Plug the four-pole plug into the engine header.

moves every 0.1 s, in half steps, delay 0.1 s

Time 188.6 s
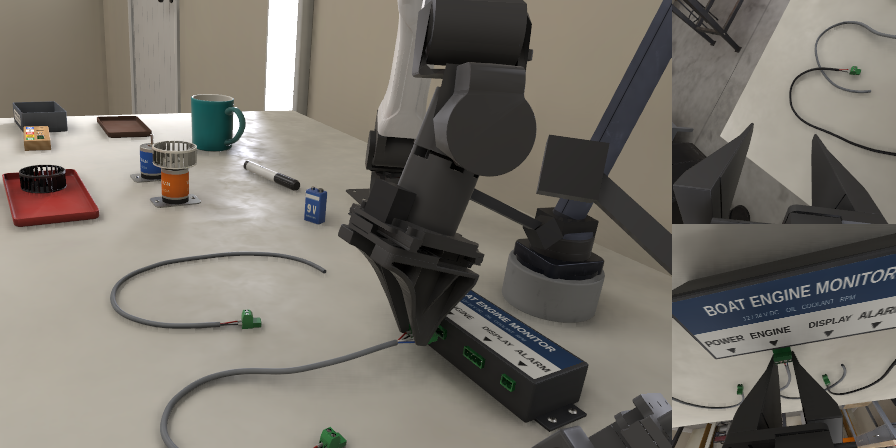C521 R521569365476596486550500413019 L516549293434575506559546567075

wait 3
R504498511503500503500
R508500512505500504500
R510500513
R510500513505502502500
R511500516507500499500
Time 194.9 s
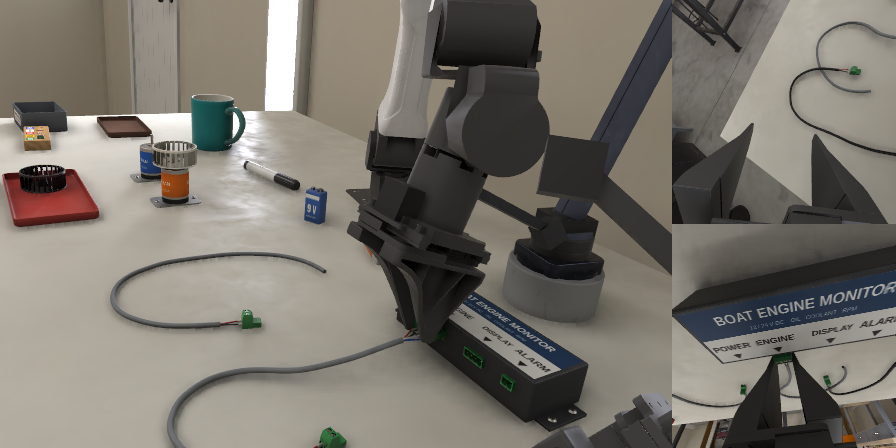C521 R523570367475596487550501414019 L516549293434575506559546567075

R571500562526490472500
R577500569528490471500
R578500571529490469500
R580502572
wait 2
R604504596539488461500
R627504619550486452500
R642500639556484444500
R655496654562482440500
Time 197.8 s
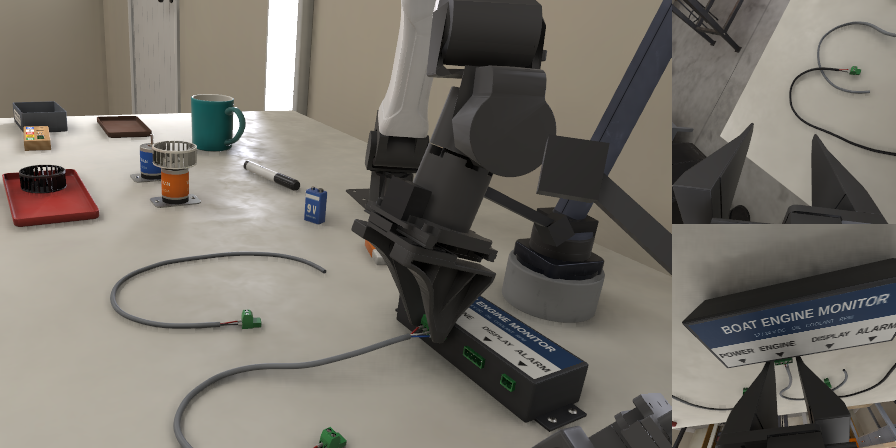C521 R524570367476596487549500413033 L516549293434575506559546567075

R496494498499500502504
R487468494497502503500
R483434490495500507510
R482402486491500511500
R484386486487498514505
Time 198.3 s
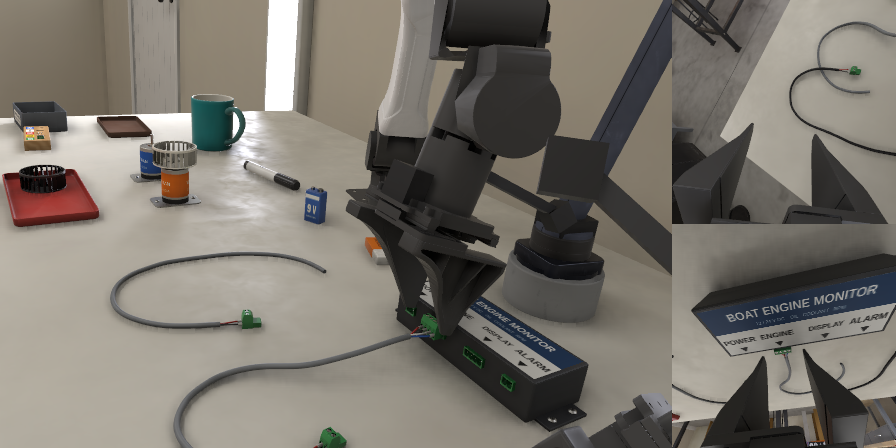C521 R522562366473595486549501413047 L516549293434575506559546567075

R484398491487498514500
R489422495491498511500
R496452500
R499472502498498505500
hold
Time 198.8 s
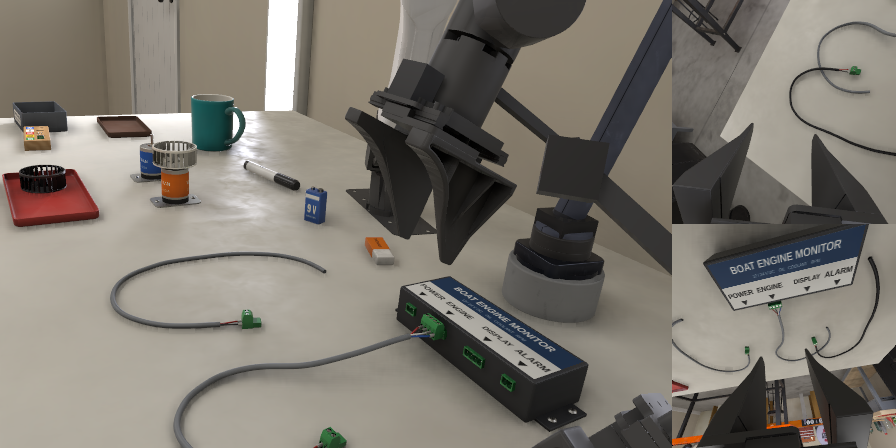C521 R520548365467593482549500413052 L516549293434575506559546567075

hold
hold
hold
hold
hold
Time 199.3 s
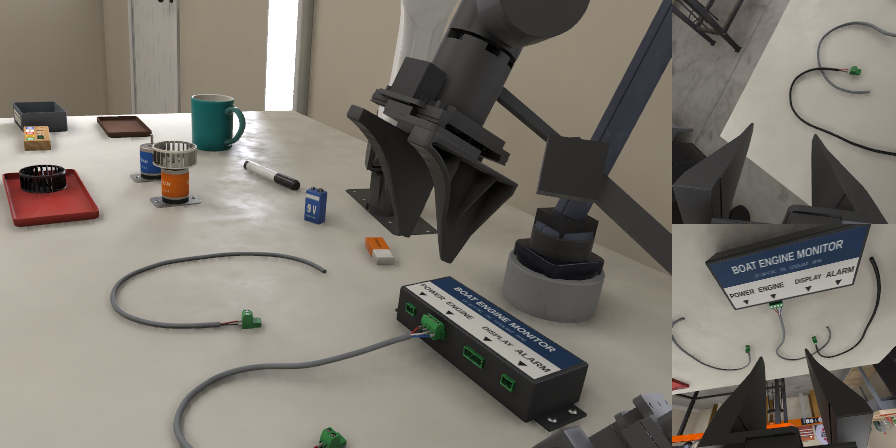C521 R520548365467592481549500413052 L516549293434575506559546567075

hold
hold
hold
hold
hold
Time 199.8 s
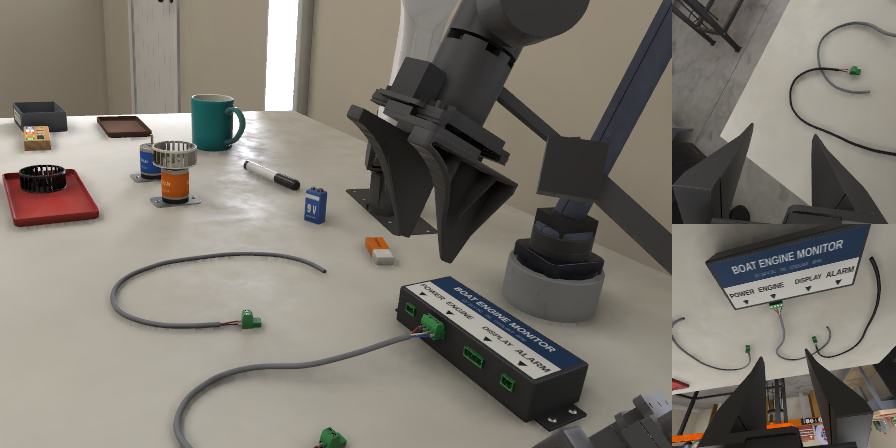C521 R520548365467592481549500413052 L516549293434575506559546567075

done
